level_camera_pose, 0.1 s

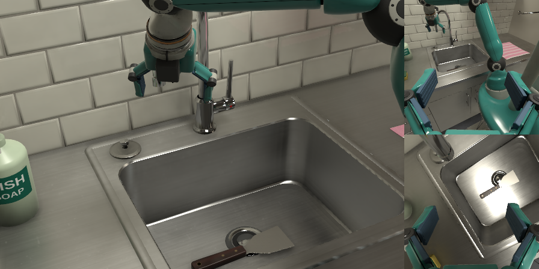R -53 426 785, -2 90 43, 100 5 -8, 96. L 191 273 142, 2 13 99, 100 2 -3, 96. Camera 1574, -1 54 84, 100 2 0
R487606446498590543600505492096 L548568285502513599600502497096

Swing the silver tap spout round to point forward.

R486608450502585553600501494096
